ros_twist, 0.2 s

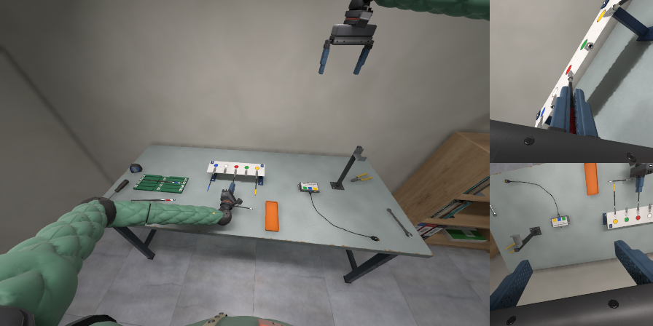R 801 -298 741, 0 0 -100, 0 100 0, 110. L 790 103 120, 99 -14 3, -2 -31 -95, 5. Camera 150 1 881, 74 3 -67, 4 -100 0

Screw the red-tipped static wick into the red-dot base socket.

right_twist: {linear: {x: 0.000, y: 0.000, z: 0.000}, angular: {x: 0.00, y: 0.00, z: 0.00}}
right_gripper: {position: 0.110}
left_twist: {linear: {x: 0.000, y: 0.002, z: -0.003}, angular: {x: 1.56, y: -0.09, z: 0.01}}
left_gripper: {position: 0.016}
